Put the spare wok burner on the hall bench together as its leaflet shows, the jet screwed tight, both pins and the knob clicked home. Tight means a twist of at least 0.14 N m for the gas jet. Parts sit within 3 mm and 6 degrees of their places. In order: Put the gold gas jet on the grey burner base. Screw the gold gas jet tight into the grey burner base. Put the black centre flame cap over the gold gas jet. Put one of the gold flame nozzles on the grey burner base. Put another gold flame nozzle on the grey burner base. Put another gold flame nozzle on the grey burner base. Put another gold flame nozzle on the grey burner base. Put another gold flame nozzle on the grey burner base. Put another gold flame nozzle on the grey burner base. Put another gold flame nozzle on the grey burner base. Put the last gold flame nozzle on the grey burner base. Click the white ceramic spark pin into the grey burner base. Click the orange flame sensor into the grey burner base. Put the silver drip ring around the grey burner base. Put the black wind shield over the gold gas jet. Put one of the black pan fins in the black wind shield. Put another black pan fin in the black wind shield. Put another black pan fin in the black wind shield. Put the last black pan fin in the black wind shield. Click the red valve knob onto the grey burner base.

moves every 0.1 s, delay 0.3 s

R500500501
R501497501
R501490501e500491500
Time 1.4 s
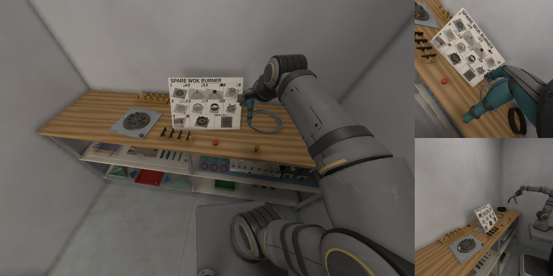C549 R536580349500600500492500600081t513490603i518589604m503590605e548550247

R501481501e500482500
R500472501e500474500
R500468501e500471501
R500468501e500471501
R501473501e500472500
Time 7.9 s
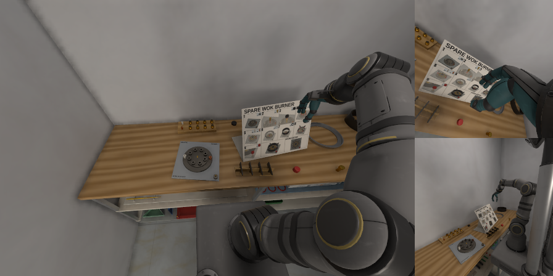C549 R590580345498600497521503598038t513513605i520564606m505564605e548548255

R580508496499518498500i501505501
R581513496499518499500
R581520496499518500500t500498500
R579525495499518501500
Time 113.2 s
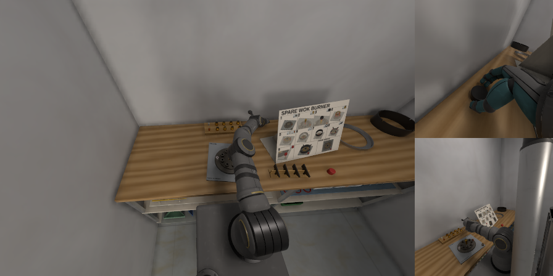C549 R595670428500586551597488519046t513510604i520568605m506568605e535614330

Ri500495500m500495500
Rt500504500i500496500m500495500
Ri500496500m500495500
Rt500499500i500496500m499500500
Ri500496500
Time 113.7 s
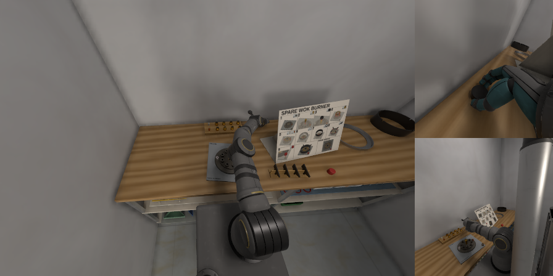C549 R595670428500586551597488519036t513515604i520563605m506563605e535614330

Rt499503500i500499500m500498500
Rt500510499i499497500m500494499
Rt500512498i499497499
R500491500t500510498
R500475500t500511498i500495499m500494498
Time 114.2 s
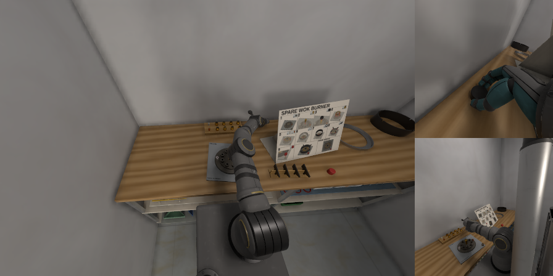C549 R595670428501586551597488519034t513515604i520560605m505562605e535614330

R496457495t500512498m500493498
R488446485m500492497
R476448472500501500500t500513498i499496499m500489497
R465458458t500514497i499495499e444448475
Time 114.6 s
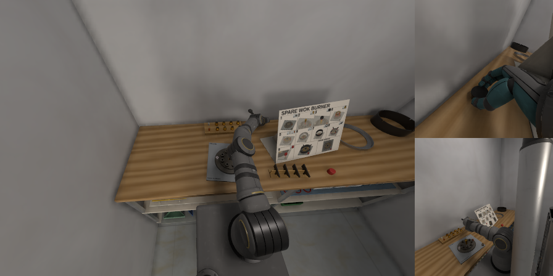C549 R595666428501586551597488519030t513518604i520557605m505562606e535612329

R457472448t501516496i499494499m500488496
R453483442499501500500t501519495m500487496
R451491440i499494498
R451496439499502500500
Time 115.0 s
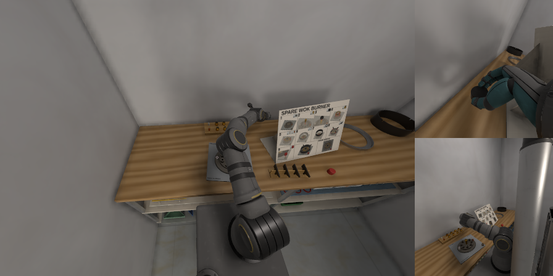C549 R588651419501586552598488518029t513518604i520557605m505562606e523596326

R451499439
R451500440
R451500440
R451499440499501500500
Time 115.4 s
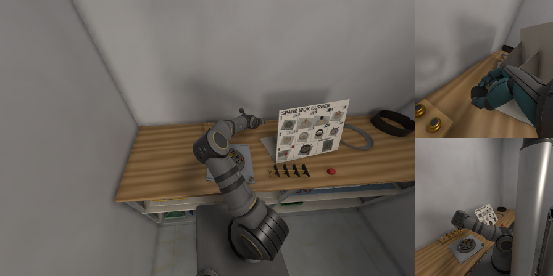C549 R572647400501586552598488518029t514518604i520557605m505562606e505584312

R451499440
R451499440500502500500
R452500441
R453500442
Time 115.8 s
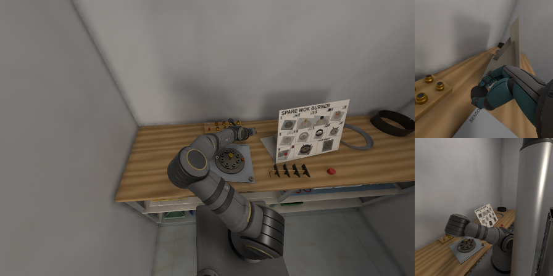C549 R556648381502586551598488517029t514518604i520557605m505562606e490581294

R460505450
R470513463
R482516477
R491512489
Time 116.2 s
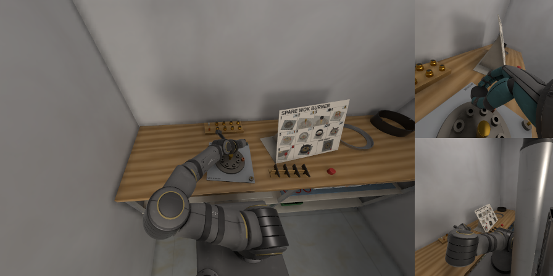C549 R540648361502586551598488516029t514518604i520557605m505562606e480586269

R497506496t499512498i500497500m500490497
hold
hold
Rt500513497
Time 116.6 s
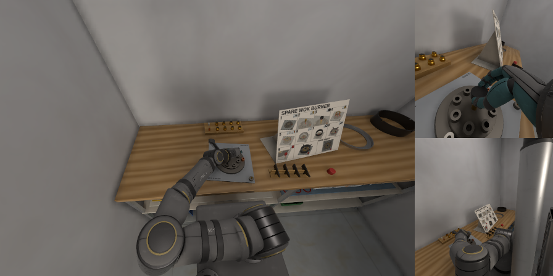C549 R534652354503586551598488515029t514518604i520557605m505562606e478592255

hold
hold
R501500501
R501500502
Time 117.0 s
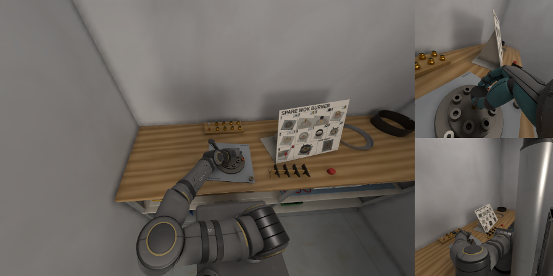C549 R534652353503586551598488515029t513518605i520556605m505562606e478593255

hold
hold
hold
R501500500503500501500
R501501499506500502500
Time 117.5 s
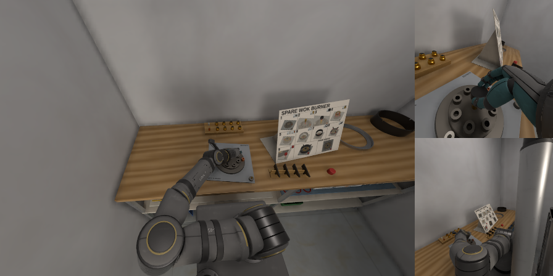C549 R534652354503586551598488515029t513518604i520557605m505562606e478593255

R501501498508500504500
R501501498508500504500
R502500499506501503500
R502500500504501502500
hold
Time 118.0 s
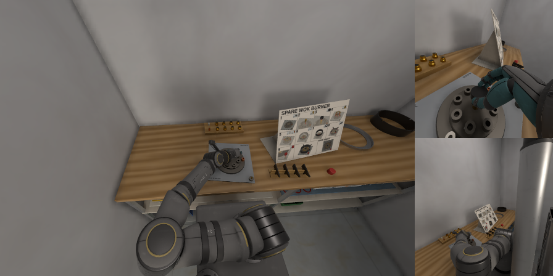C549 R534653354501583555598489515029t513518604i520557605m505562606e478593254

hold
hold
R500500501499500500500
R500500501498500501500
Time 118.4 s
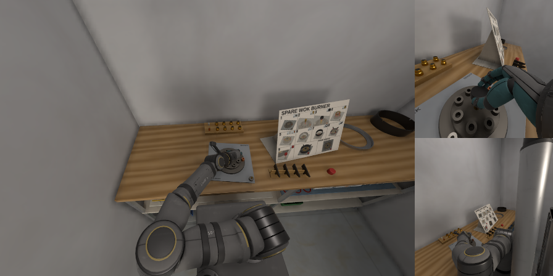C549 R534653353499580560599491513029t513518604i520557605m505562606e478593253

R500501501
R501503501
R501508500
R501512500t502513497i499497499
R501511500
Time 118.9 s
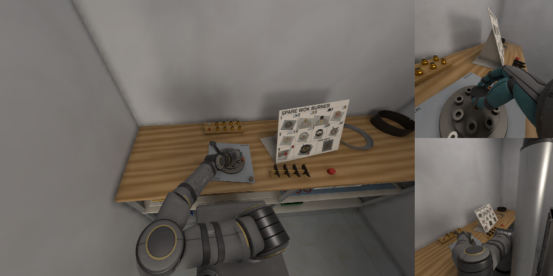C549 R534653353499581559599492513029t513518604i520557605m505562606e478592253

hold
hold
Rt499514497m499489496
Rt499515496i499495499m499488496
